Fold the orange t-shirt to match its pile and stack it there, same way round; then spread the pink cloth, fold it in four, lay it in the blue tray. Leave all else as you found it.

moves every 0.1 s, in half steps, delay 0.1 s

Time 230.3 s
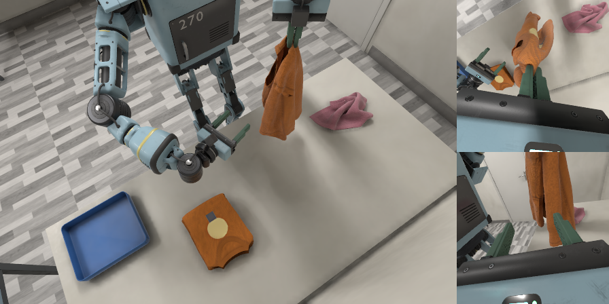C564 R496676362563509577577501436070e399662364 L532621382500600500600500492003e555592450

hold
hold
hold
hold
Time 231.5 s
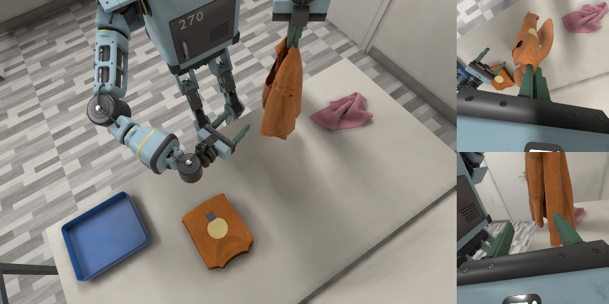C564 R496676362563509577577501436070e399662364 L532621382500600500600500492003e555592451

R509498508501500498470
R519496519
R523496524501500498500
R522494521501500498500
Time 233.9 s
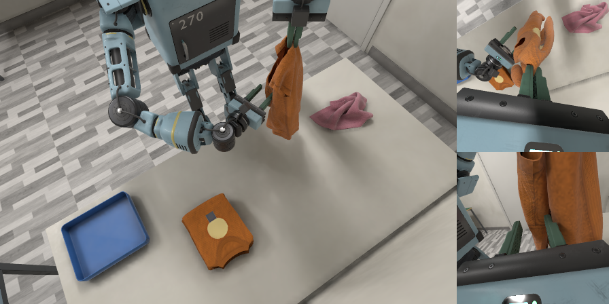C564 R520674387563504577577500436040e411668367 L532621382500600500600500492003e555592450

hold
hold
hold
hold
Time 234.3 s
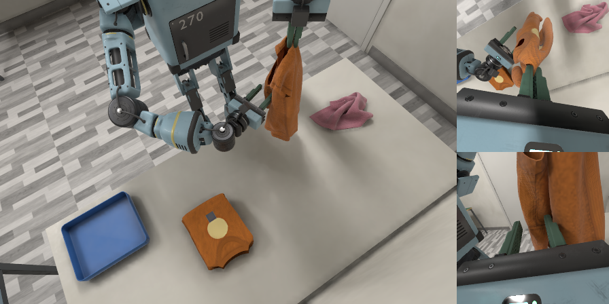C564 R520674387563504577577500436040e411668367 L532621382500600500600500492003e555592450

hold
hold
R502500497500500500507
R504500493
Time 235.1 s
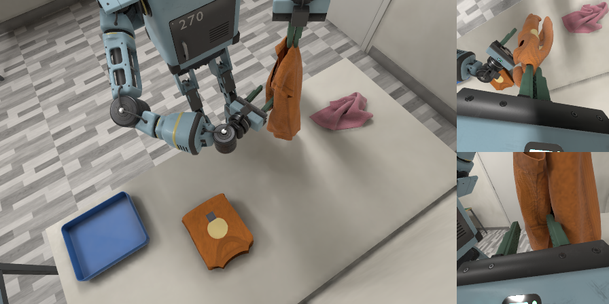C564 R521674385563503577577500437047e413668367 L532621382500600500600500492003e555592451

R505500503
R506502506
R504502505
hold
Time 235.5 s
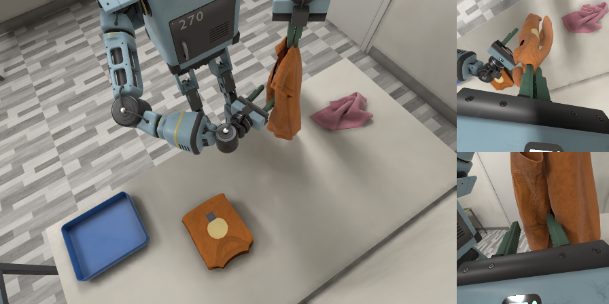C564 R522674386563504577577500436047e414668367 L532621382500600500600500492003e555592450

hold
hold
hold
hold
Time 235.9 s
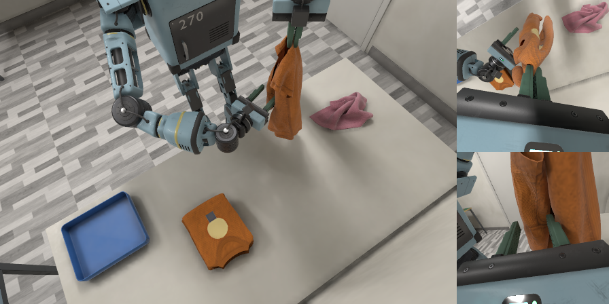C564 R522674386563504577577500436047e414668367 L532621382500600500600500492003e555592450

hold
hold
hold
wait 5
R507500500500508500460e492496497
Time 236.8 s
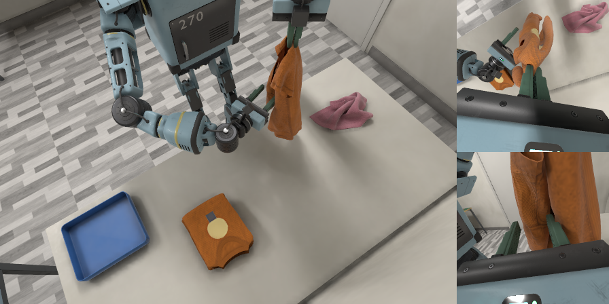C564 R522674386563504577577500436047e414668367 L532621382500600500600500492003e555592451

R513500499500514500460
R514498497500514500460
R514500497500514500500
R514500497500516500500
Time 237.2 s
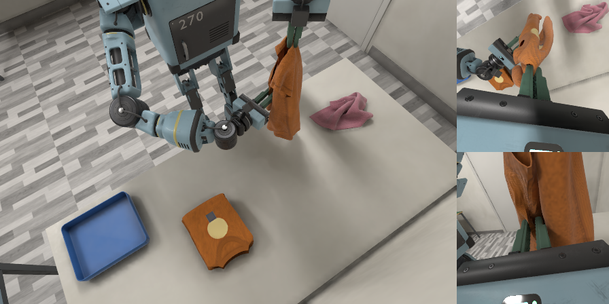C564 R525674386570503571571500430004e412668367 L532621382500600500600500492003e555592451

R514500497500516500500
hold
hold
hold
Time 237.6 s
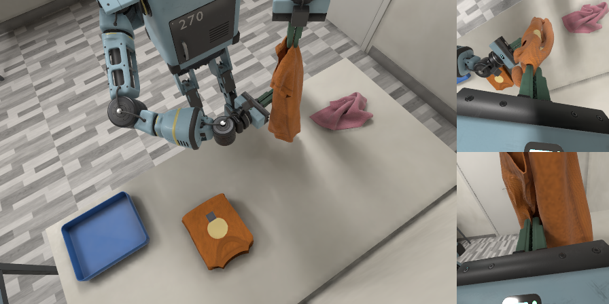C564 R527674385576503565565500424003e410669367 L532621382500600500600500492003e555592450

hold
hold
hold
hold
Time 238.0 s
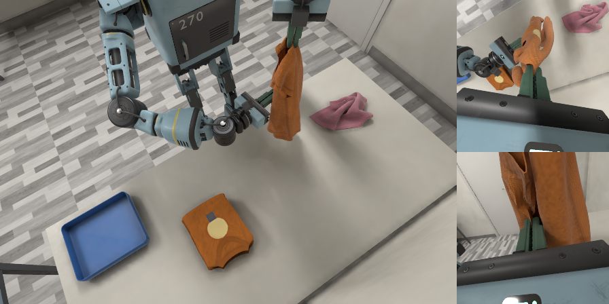C564 R527674385576503565565500424003e410669367 L532621382500600500600500492003e555592450

hold
hold
R491498492496502507500 L502500501502488501500
R479496484490502512500 L506502502504476500500
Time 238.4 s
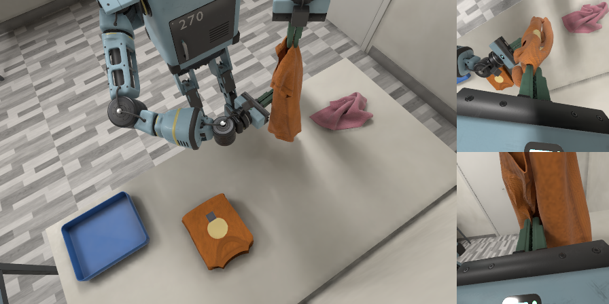C564 R527674385576504565565500424003e410669367 L532621382500600500600500494003e555592451

R473494478489502514500 L506502502504470500500
R473496478490502512500 L503504502503470499500
R474496481490500512500 L505502503503470499500
R474494481489502514500 L505502503503470502500e499494502
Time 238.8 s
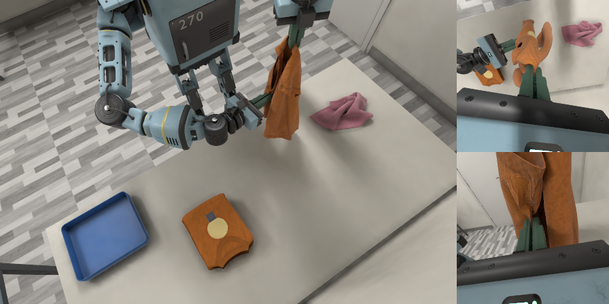C564 R521673380576517563563500423003e405662364 L533621383500600503599500516003e555592450

R477492481489502514500 L506502502503470502500
R478490482489502514500 L506502502504468500500
R477488483489500514500 L505502503504468500500
R477488483489500514500 L505502503503470502500
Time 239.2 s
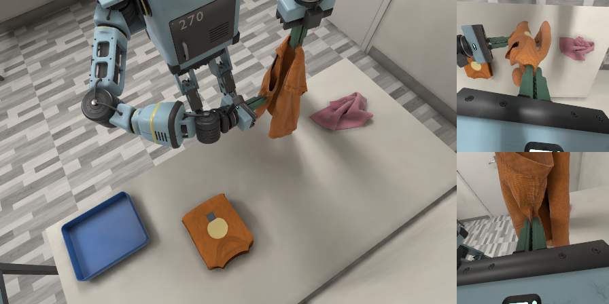C564 R516670376574530560562501422003e400654361 L534622383498600506592500539003e555592450

R478488482489502514500 L506502502503470502500
R478488482489502514500 L506502502503470502500
R478486482489502514500 L506502502502470501500
R480482483489502514500 L506502502502470501500e505496508
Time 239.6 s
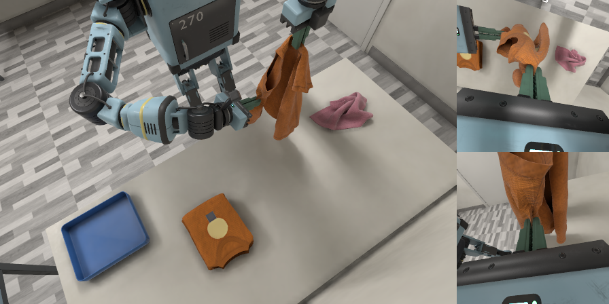C564 R511668372571543556561501421003e397645360 L535622383495600507581500559003e555592450

R482480484489502514500 L505502503503470502500
R484480485489502514500e495456497 L505502503502470504500
R482482487489500514500e497458498 L506504502502470504500
R484480485490500512500e496462500 L508502503503470502500
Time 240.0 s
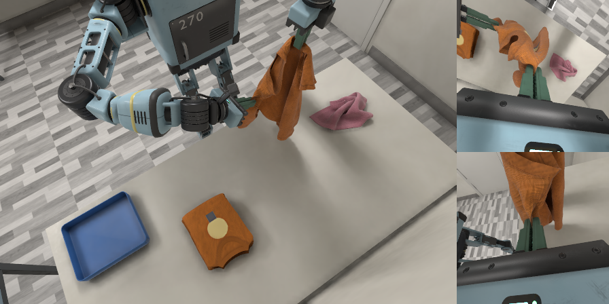C564 R507663368567555550560500420003e395637359 L537623384491599507565500576003e557592452

R484478485490502512500e497464501 L505502503502468504500
R484476485489502514500e500464500 L503502502501468503500
R486474489490502515500 L506502502501470503500
R489474488490502515500 L506502502502470504500
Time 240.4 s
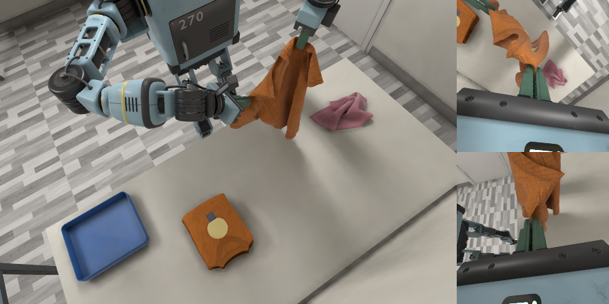C564 R503658365561565545559500419003e395628359 L538624384488599506545500589003e559592453

R489470488489502514500 L505502503502470504500
R489472488489502514500 L505502503502470504500
R489472488489502514500 L506502502501470503500e509494513
R490472489489502514500 L506502502501470503500
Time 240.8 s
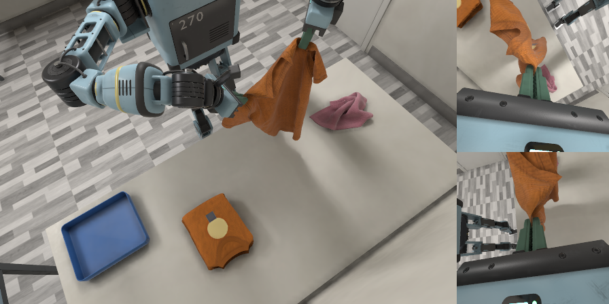C564 R500652363554575539558500418003e396621359 L539624385484599504524500597003e561593455

R492470490490502515500 L505502503500470504500
R495470492490502515500 L506504502500470504500
R496468491489502514500 L506502502500470504500
R495468492490502515500 L505502503501470503500
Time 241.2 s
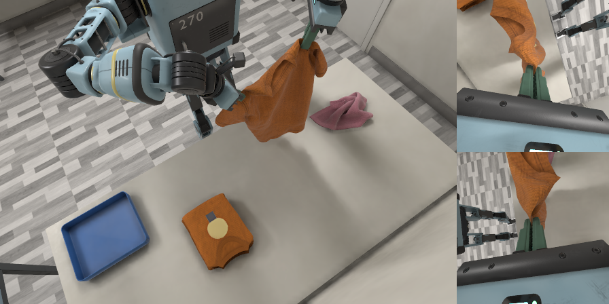C564 R499645360546583532556500417003e399613360 L540625385481598500501500600003e564592458

R495468492490502515500 L505502503501470503500e511496516
R497468493489502514500 L506502502500470504500
R500466496490500512500 L506502502500470504500
R502466497491502514500 L505504503500470504500
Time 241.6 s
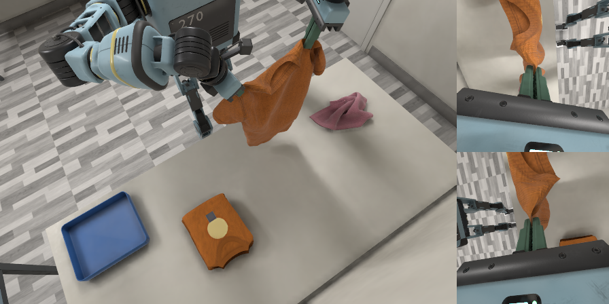C564 R498637359537590524555500417003e404606362 L542625386478598495478500597003e567592461

R502466497490502515500 L506502502498470503500e510490521
R504466498490502515500 L506502502498470503500
R504466498490502515500 L505500503500470504500
R502468497491502514500 L505500503500472504500
